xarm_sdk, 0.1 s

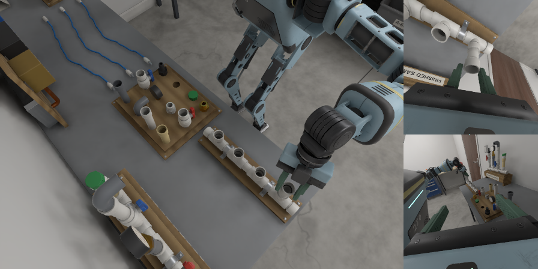R 392 -231 1147, 20 96 -18, 98 -21 -1, 110. L 505 578 987, 40 16 -90, -36 93 0, 37. Base. Camera 754 592 1637, -24 -38 -89, -79 61 -5
right.set_servo_cartesian([392.3, -230.6, 1147.4, -178.3, -79.8, 76.5])
right.set_gripper_position(850)
left.set_servo_cartesian([505.2, 578.4, 986.6, 179.9, 25.6, -158.8])
left.set_gripper_position(284)
base.move(0.0, 0.0, 0.0)

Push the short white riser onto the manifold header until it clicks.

right.set_servo_cartesian([392.3, -230.6, 1147.3, -178.3, -79.8, 76.4])
left.set_servo_cartesian([505.2, 578.4, 986.3, 179.9, 25.5, -158.8])
left.set_gripper_position(397)
base.move(-0.1, 0.2, 0.0)
